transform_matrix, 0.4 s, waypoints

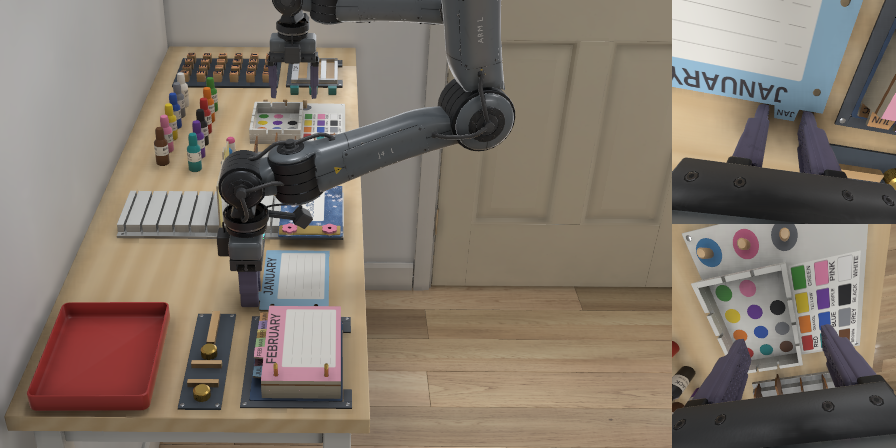R 289 -306 91, 0 4 -100, -100 0 0, 75. L 329 308 12, 0 0 -100, -2 100 0, 33. Base. Camera 184 1458 872, 1 -84 -54, -100 -1 1
right matrix: 0.001 -1.000 0.001 0.289 -0.999 -0.001 0.038 -0.306 -0.038 -0.001 -0.999 0.091; gripper: 0.075
left matrix: -1.000 -0.017 -0.005 0.329 -0.017 1.000 0.000 0.308 0.005 0.000 -1.000 0.012; gripper: 0.033
base: 0.000 0.000 0.000

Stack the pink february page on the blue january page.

left matrix: -1.000 -0.017 -0.006 0.328 -0.017 1.000 0.000 0.315 0.006 0.000 -1.000 0.051
